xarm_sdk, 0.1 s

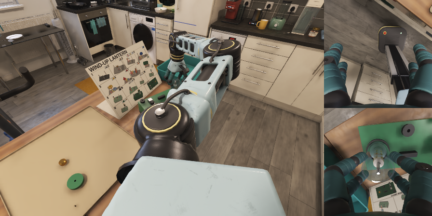R 71 -757 159, 0 0 -100, 81 59 0, 36, tips 18 -26 131, 19 26 131, -19 26 131, -19 -25 131. L 328 226 345, 0 0 -100, 0 -100 0, 112, tips 19 66 131, 19 -66 131, -19 -66 131, -19 66 131. Base. Head -83 44. Camera 61 -84 622, 9 -71 -69, -99 -12 0
right.set_servo_cartesian([71.5, -757.2, 159.2, 179.8, 0.0, 125.9])
right.set_gripper_position(273)
right.move_thumb(18.4, -25.7, 130.9)
right.move_index(18.6, 26.4, 130.9)
right.move_middle(-18.6, 26.1, 131.0)
right.move_ring(-18.6, -25.5, 130.8)
left.set_servo_cartesian([328.4, 225.8, 344.6, -180.0, 0.0, 0.1])
left.set_gripper_position(850)
left.move_thumb(18.6, 66.1, 131.0)
left.move_index(18.6, -66.1, 131.0)
left.move_middle(-18.6, -66.1, 131.0)
left.move_ring(-18.6, 66.1, 131.0)
base.move(0.0, 0.0, 0.0)
head.move(-83.1, 43.9)

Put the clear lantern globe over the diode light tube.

right.set_servo_cartesian([71.5, -757.1, 157.7, 179.8, 0.2, 125.9])
right.set_gripper_position(158)
right.move_thumb(17.7, -15.0, 128.0)
right.move_index(19.6, 9.5, 125.9)
right.move_middle(-17.6, 8.1, 126.0)
right.move_ring(-17.6, -8.8, 125.9)
left.set_servo_cartesian([328.3, 226.1, 344.5, -180.0, 0.0, 0.1])
head.move(-82.9, 43.9)
